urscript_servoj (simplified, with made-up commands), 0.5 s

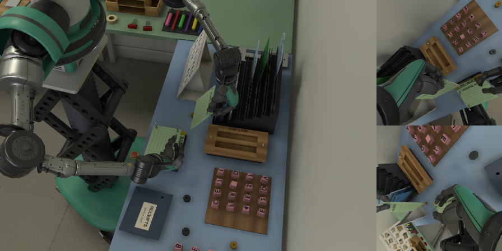R joints 56 71 -91 100 -43 32 -122, 404 -165 122, -6 99 -10, 41 -7 -91, 19, tips 15 30 124, 24 63 125, 6 64 125, -10 40 65, -21 39 59. L joints 84 2 -90 56 83 -85 58, 500 -60 200, -59 -5 -81, -81 -7 59, 0, tips 15 -40 125, 24 -54 125, 6 -55 125, -10 -43 56, -22 -41 51. Torso joints 347. Base. Camera 630 -882 1184, -15 59 -79, 97 25 0
right: servoj([0.9726, 1.2321, -1.5950, 1.7451, -0.7554, 0.5654, -2.1328])
right: rq_move(205)
right: set_thumb([0.015, 0.030, 0.124])
right: set_index([0.024, 0.063, 0.125])
right: set_middle([0.006, 0.064, 0.125])
right: set_ring([-0.010, 0.040, 0.065])
right: set_little([-0.021, 0.039, 0.059])
left: servoj([1.4670, 0.0423, -1.5689, 0.9720, 1.4461, -1.4764, 1.0202])
left: rq_move(255)
left: set_thumb([0.015, -0.040, 0.125])
left: set_index([0.024, -0.054, 0.125])
left: set_middle([0.006, -0.055, 0.125])
left: set_ring([-0.010, -0.043, 0.056])
left: set_little([-0.022, -0.041, 0.051])
set_torso([0.347])
set_base([0.000, 0.000, 0.0000])

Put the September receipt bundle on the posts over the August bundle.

right: servoj([0.7848, 1.0844, -1.3685, 1.6148, -0.4619, 0.4972, -2.6989])
right: set_middle([0.006, 0.063, 0.125])
right: set_ring([-0.010, 0.040, 0.066])
left: servoj([1.4558, -0.0450, -1.5553, 0.8147, 1.4784, -1.5023, 0.9464])
left: set_thumb([0.017, -0.053, 0.120])
left: set_index([0.022, -0.048, 0.123])
left: set_middle([0.006, -0.048, 0.122])
left: set_little([-0.021, -0.041, 0.052])
